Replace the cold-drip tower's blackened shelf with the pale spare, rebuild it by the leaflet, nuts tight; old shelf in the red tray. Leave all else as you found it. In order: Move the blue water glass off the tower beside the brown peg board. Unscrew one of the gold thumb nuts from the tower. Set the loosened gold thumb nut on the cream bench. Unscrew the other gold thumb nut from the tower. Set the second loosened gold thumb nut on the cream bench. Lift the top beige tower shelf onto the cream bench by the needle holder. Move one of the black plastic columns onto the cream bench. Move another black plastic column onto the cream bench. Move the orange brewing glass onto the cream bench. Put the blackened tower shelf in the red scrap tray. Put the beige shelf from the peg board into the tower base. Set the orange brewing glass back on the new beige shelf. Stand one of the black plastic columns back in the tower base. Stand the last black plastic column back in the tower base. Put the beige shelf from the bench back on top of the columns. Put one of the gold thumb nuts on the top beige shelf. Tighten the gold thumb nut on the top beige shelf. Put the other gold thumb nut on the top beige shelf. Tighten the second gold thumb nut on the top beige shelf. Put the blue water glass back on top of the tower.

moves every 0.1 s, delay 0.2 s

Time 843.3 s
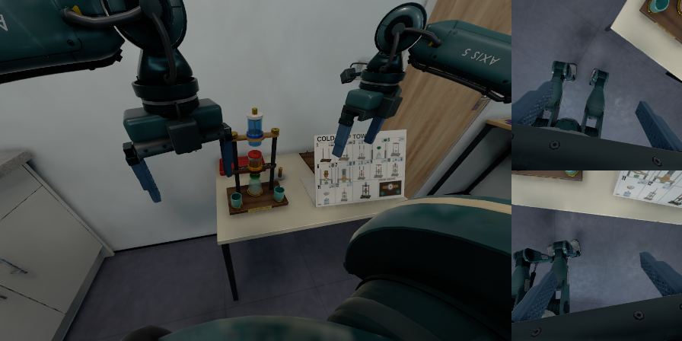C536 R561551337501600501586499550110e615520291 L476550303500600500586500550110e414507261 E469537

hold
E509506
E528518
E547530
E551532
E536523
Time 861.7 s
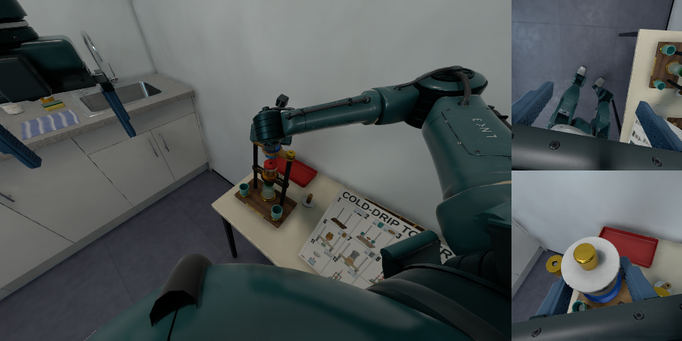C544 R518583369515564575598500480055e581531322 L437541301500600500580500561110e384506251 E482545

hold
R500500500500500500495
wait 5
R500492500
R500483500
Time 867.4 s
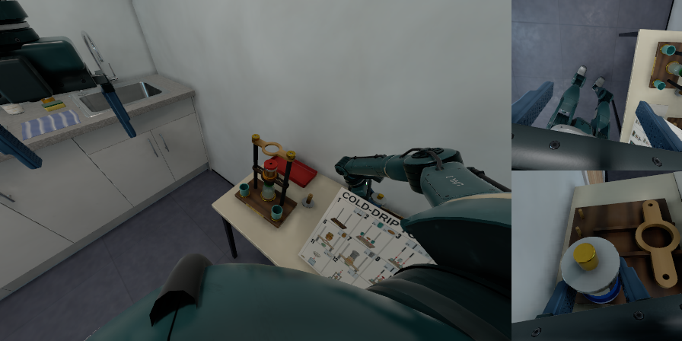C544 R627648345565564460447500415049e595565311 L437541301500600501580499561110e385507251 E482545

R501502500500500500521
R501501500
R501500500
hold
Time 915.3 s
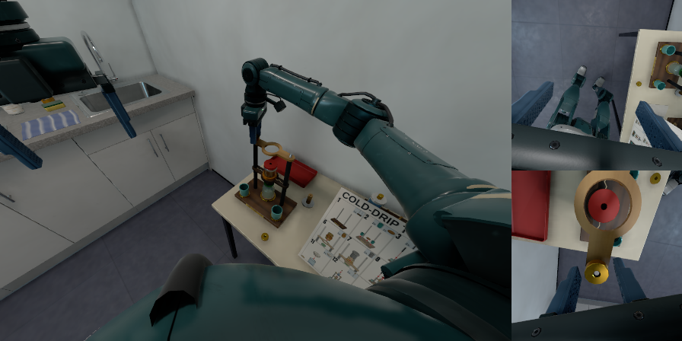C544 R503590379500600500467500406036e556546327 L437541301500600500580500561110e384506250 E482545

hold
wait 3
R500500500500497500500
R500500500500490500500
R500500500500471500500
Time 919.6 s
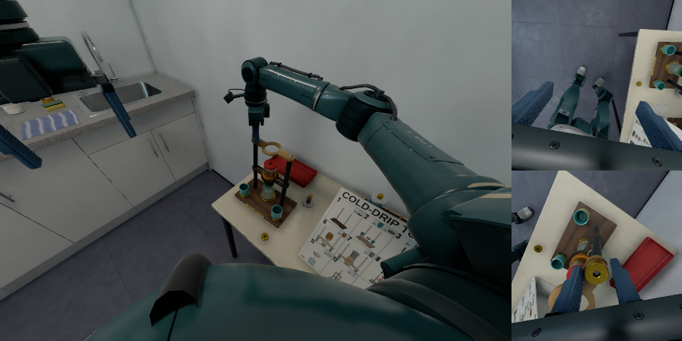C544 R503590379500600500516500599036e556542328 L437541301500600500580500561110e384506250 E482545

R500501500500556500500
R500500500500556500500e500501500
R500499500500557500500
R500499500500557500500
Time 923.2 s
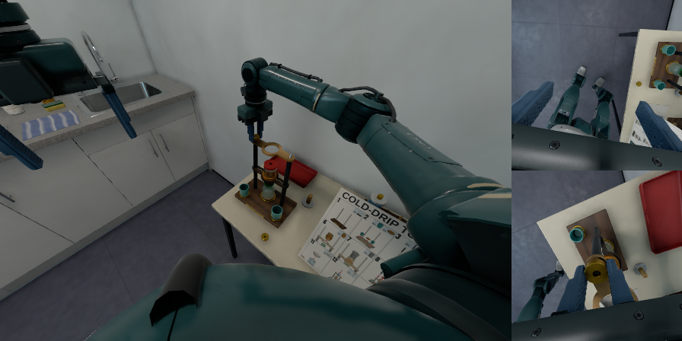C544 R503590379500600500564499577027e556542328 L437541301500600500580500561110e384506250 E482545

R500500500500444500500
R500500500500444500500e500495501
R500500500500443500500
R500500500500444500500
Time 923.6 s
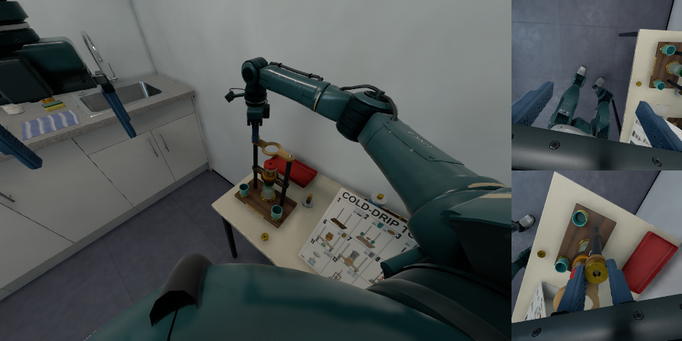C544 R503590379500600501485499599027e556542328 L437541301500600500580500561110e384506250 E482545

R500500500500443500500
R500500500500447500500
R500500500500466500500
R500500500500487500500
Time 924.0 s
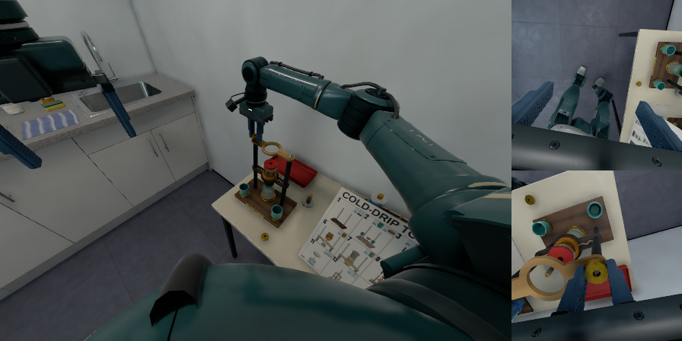C544 R503589379500600501417499556027e557541328 L437541301500600500580500561110e384506250 E482545

hold
hold
R500500500500504500510
R500500500500511500509
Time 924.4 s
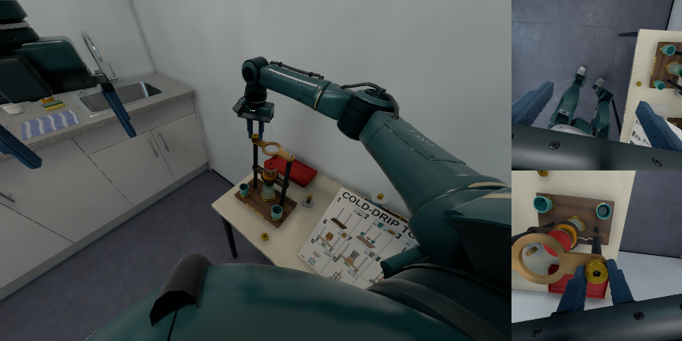C544 R503589379500600500407500538027e557542328 L437541301500600500580500561110e384506250 E482545

R500500500500529500500e499497501
R500500500500546500500
R500499500500555500500
R500500499499557500500
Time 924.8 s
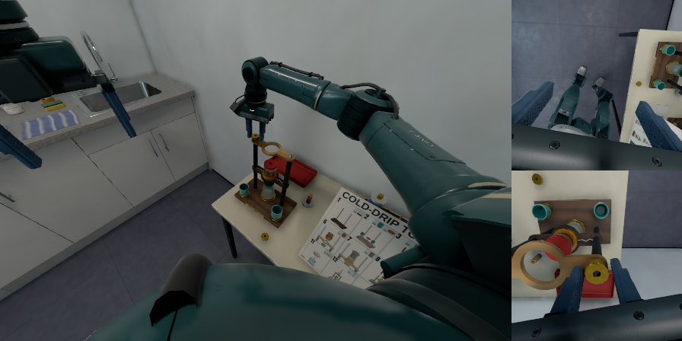C544 R503589380500600501423500564037e556541328 L437541301500600500580500561110e384506250 E482545

R500500500500557500500
R500500500500556500500e499498501
R500500500500556500500
R500500500500557500500
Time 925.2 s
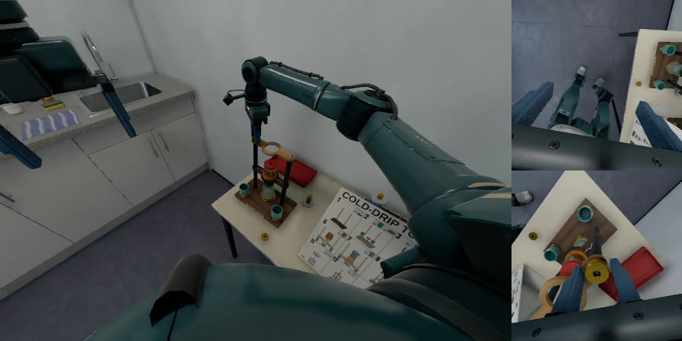C544 R503589379500600501495499600036e556542328 L437541301500600500580500561110e384506250 E482545

R500501500500556500500
R500500500500556500500
R500500500500556500500e500499500
R500500500500556500500
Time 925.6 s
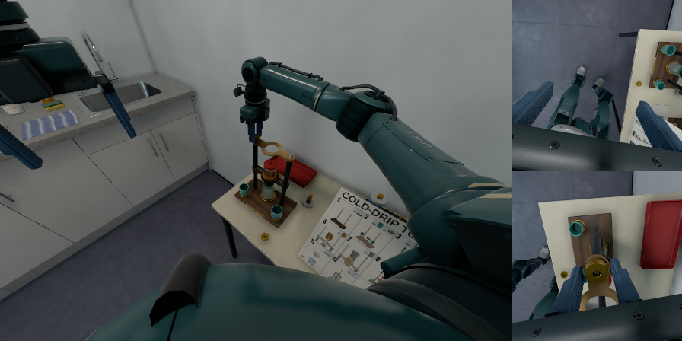C544 R503590379500600500571500570036e556543328 L437541301500600500580500561110e384506250 E482545

R500500500500557500500
R500501499499556500500
R500500500500557500500
R500499500500556500500e500501500
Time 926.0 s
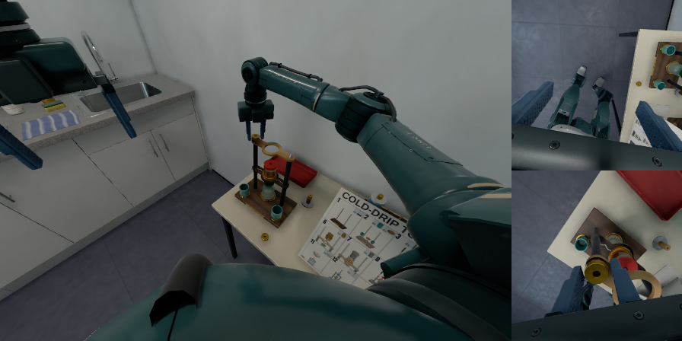C544 R503590379500600500600500494036e556544327 L437541301500600500580500561110e384506250 E482545

R500500500500557500500
R500500500500557500500
R500501500500556500500e501500500
R500500500500556500500
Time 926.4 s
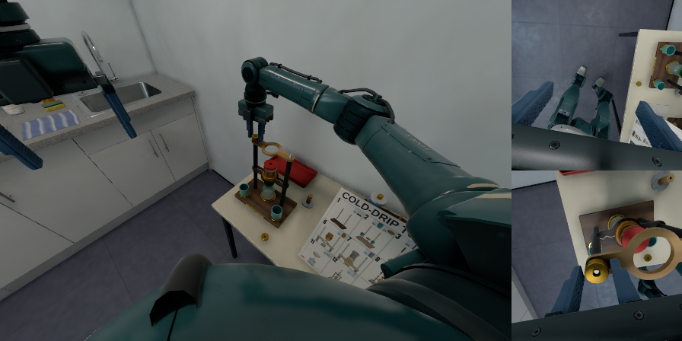C544 R503590380500600500562500422036e555545327 L437542301500600500580500561110e384506251 E482545

R500499500500556500500
R500500500500553500500
R500500500500534500500
R500500500
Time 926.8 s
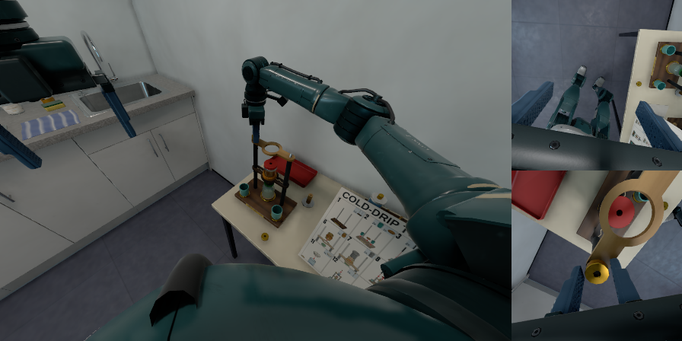C544 R503589379500600500485500401036e555545327 L437541301500600500580500561110e384506250 E482545

hold
R500500500500500500500
hold
R500500500500499500464
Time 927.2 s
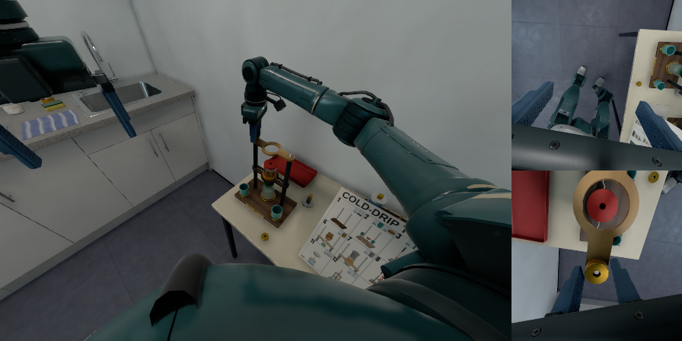C544 R503589379500600500465500406036e555546327 L437541301500600500580500561110e384506250 E482545

R500500500500496500500
R500500500500489500500
R500500500500471500500
R500500500500454500500e501495500
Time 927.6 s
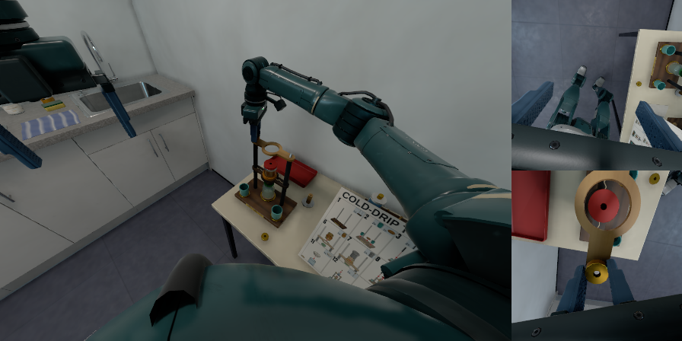C544 R503589379500600500472500404027e555546327 L437541301500600500580500561110e384506250 E482545

R500500500500445500500
R500500500500443500500
R500500500500444500500
R500500500500444500500
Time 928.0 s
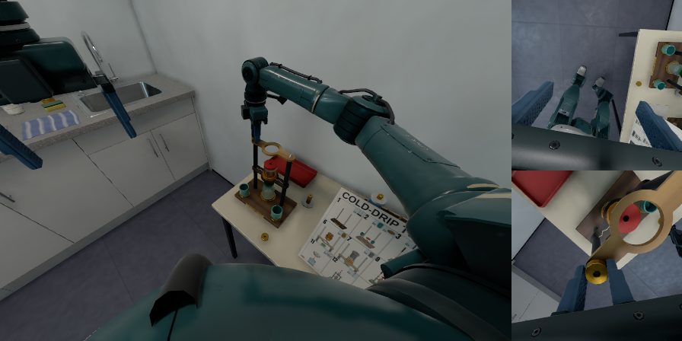C544 R503589379500600500545500411027e555544327 L437541301500600500580500561110e384506250 E482545

R500500500500443500500e501496500
R500500500500443500500
R500500500500443501500
R500500500500444501500
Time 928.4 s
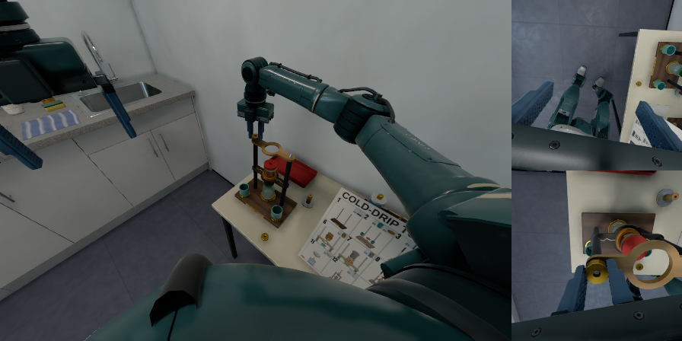C544 R503589379501600500596499473027e556543328 L437541301500600500580500561110e384506250 E482545

R500500500500443500500e501497500
R500500500500443500500
R500500500500444500500
R500500500500443500500
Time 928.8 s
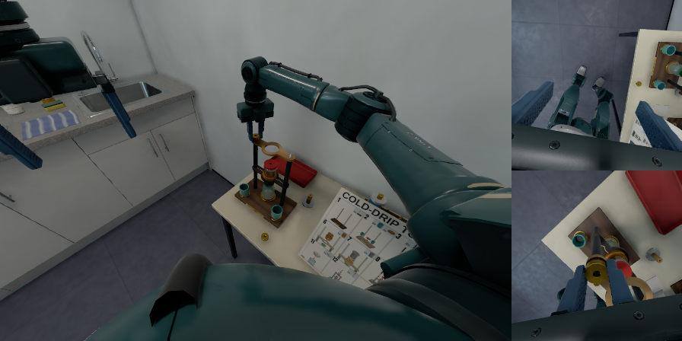C544 R503589379501600500585499553027e556542328 L437541301500600500580500561110e384506250 E482545

R500500500500444500500e501498500
R500500500500444500500
R500500500499444500500
R500500500499443500500e501498499
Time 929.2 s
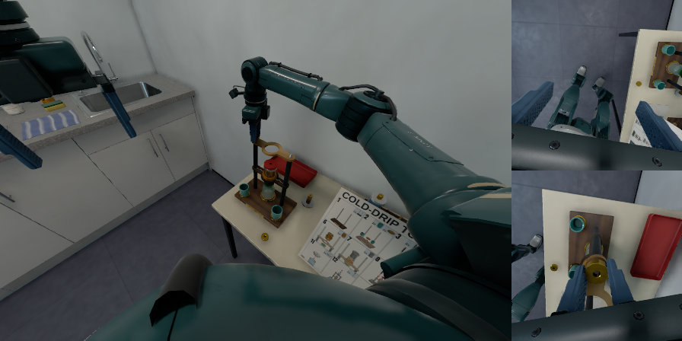C544 R503590379500600501517499599027e556542328 L437542301500600500580500561110e384506250 E482545

R500500500500442500500
R500500500500443500500
R500500500499444500500
R500500500500448500500e501497500
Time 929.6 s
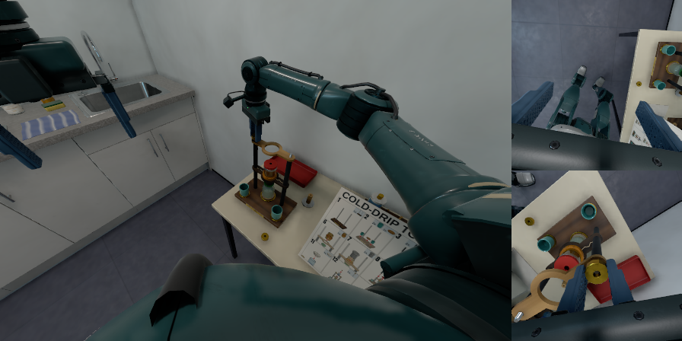C544 R503589379500600501438500578027e556542328 L437541301500600500580500561110e384506250 E482545

R500500500500467500500
R500500500499487500500
hold
R500500500500500500500
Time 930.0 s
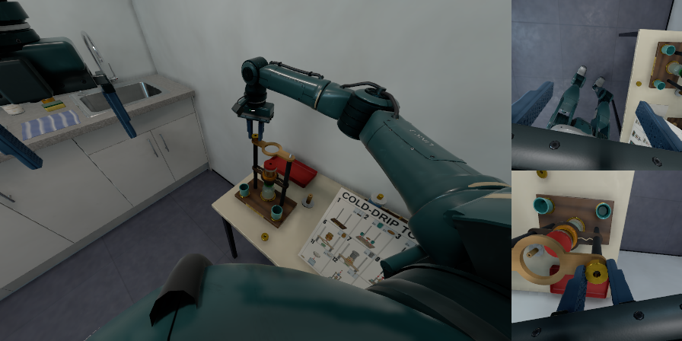C544 R503589379500600500408500538027e556541328 L437541301500600500580500561110e384506251 E482545

hold
hold
R500500500500504500510
R500500500500511500509
R500500500500529500500
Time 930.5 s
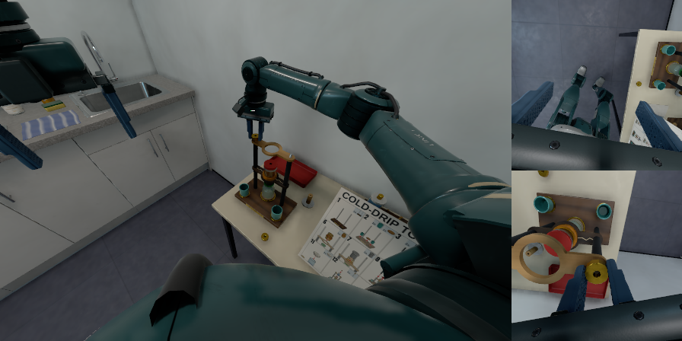C544 R503589379500600500408500540029e556541328 L437541301500600500580500561110e384506250 E482545

R500500500500546500500
R500500500500554500500e500500500
R500500500500556500500
R500500500500557500500
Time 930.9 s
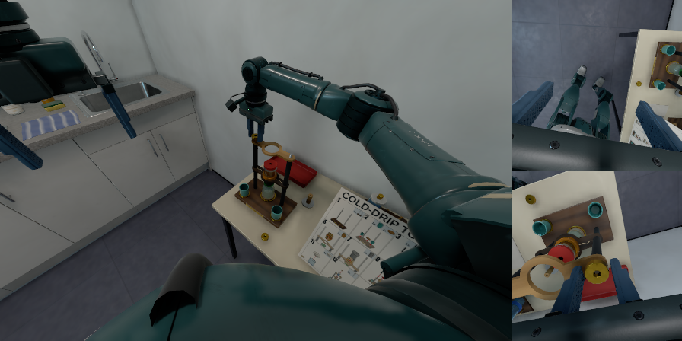C544 R503589379500600500446500584036e556542328 L437541301500600500580500561110e384506250 E482545

R500500500500557500500e500499500
R500500500500557500500
R500500500500557500500
R500500500500557500500
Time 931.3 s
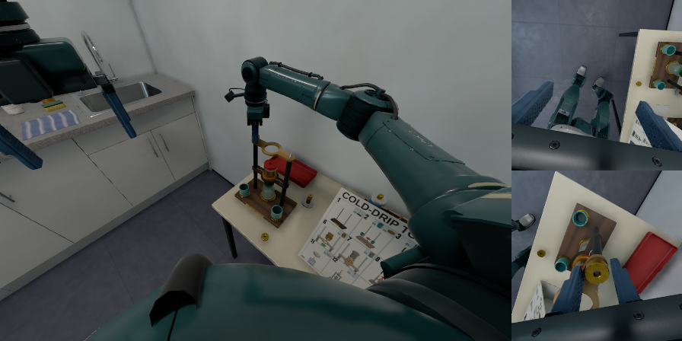C544 R503589379500600501526499597036e556542328 L437541301500600500580500561110e384506250 E482545

R500500500500557500500
R500500500500556500500e498500501
R500501500500556500500
R500500500500557500500
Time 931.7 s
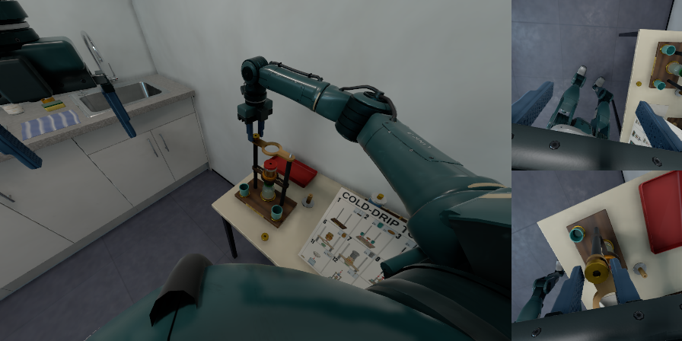C544 R503589379500600500589499545036e556543328 L437541301500600500580500561110e384506250 E482545

R500500500500556500500
R500500500500556500500e500499500
R500500500500556500500
R500499500500556500500
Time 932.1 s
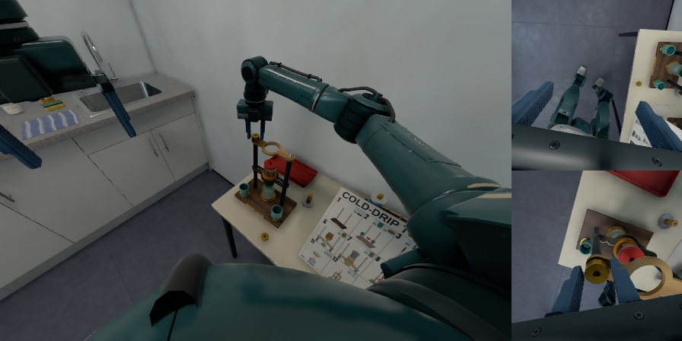C544 R503589379501600500593499463036e555543327 L437541301500600500580500561110e384506250 E482545

R500500500500557500500
R500500500500556500500e500502500
R500501500500556500500
R500500500500557500500
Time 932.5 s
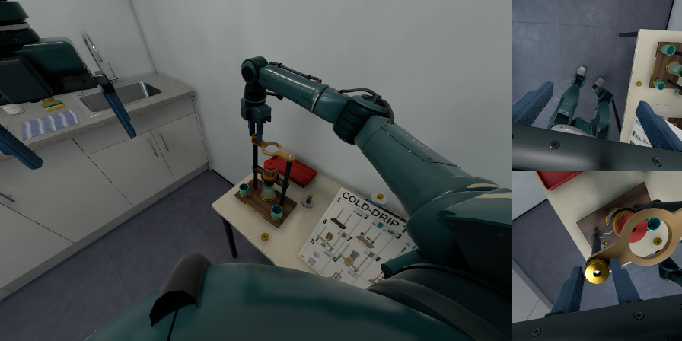C544 R503589379500600499535499406036e555544327 L437541301500600500580500561110e384506250 E482545

R500500500500552500500e500502500
R500500500501533500500
R500500500501513500500
R500500500500502500500
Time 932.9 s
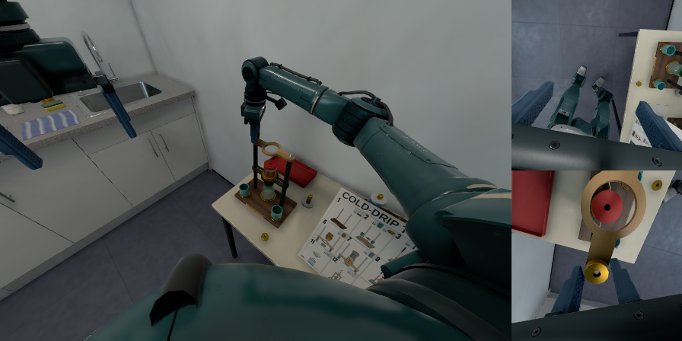C544 R503589379500600500467500406036e555545327 L437541301500600500580500561110e384506250 E482545

hold
hold
R500500500500496500464
R500500500500489500500
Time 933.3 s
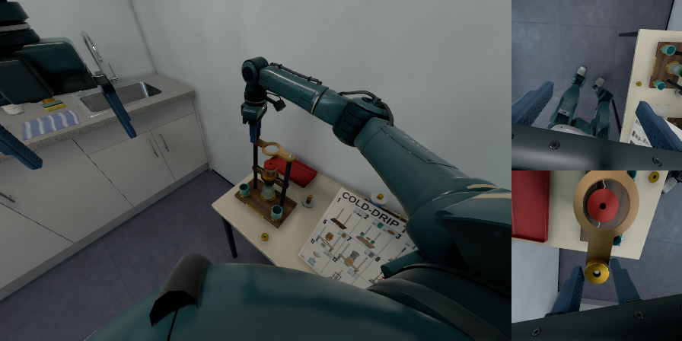C544 R503589379500600500465500406036e555545327 L437541301500600500580500561110e384506250 E482545

R500500500500471500500
R500500500500454500500e501497500
R500500500500445500500
R500500500500443500500
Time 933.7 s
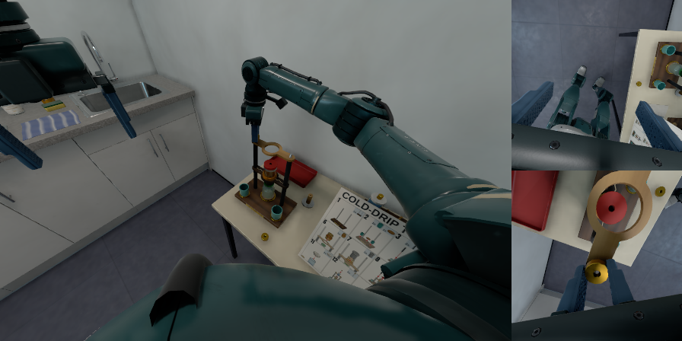C544 R503589379500600500504500400027e555545327 L437541301500600500580500561110e384506250 E482545

R500500500500443500500
R500500500500444500500e501496500
R500500500500443500500
R500500500500444500500
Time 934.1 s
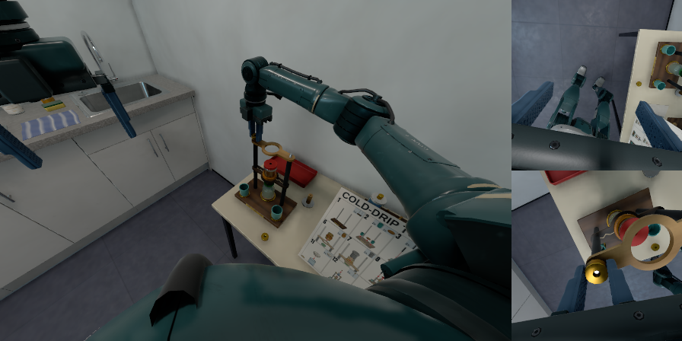C544 R503589379500600500584500445027e556544327 L437541301500600500580500561110e384506250 E482545

R500500500500444500500
R500500500500444500500e501497500
R500500500500444500500
R500500500500444500500
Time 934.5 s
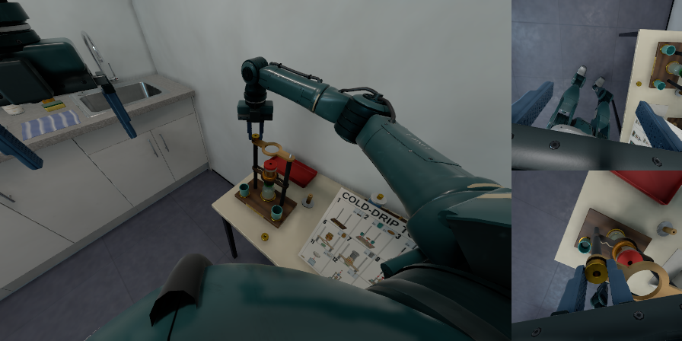C544 R503589379500600500599500515027e556543328 L437542301500600500580500561110e384506250 E482545

R500500500500443500500
R500500500500443500500e500495501
R500500500500444500500
R500500500500444500500
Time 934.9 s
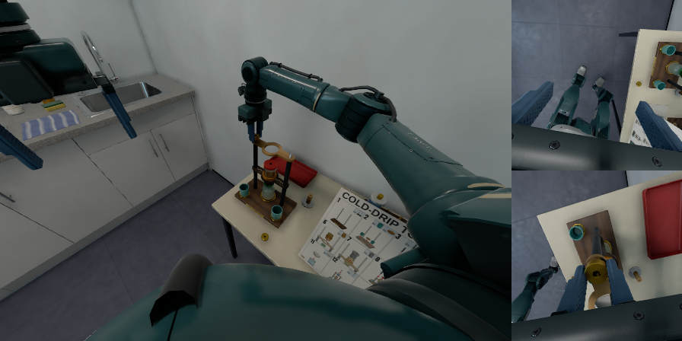C544 R503589379500600500555500584027e556542328 L437542301500600500580500561110e384506250 E482545

R500500500500444500500
R500500500500444500500
R500500500500444500500
R500500500500443500500e501496500
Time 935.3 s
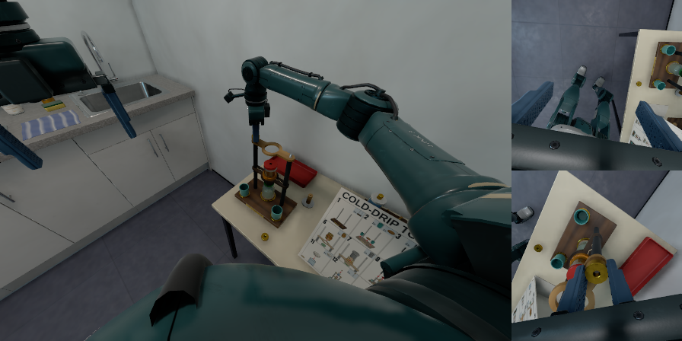C544 R503589379500600500475500597027e556542328 L437541301500600500580500561110e384506250 E482545

R500500500500443500500
R500500500500447500500
R500500500500466500500
hold
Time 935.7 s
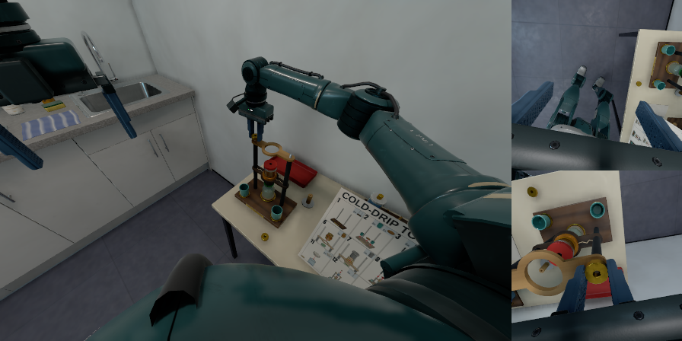C544 R503589379500600500412500548027e556541328 L437542301500600500580500561110e384506250 E482545

hold
hold
R500500500500504500510
R500500500500511500509
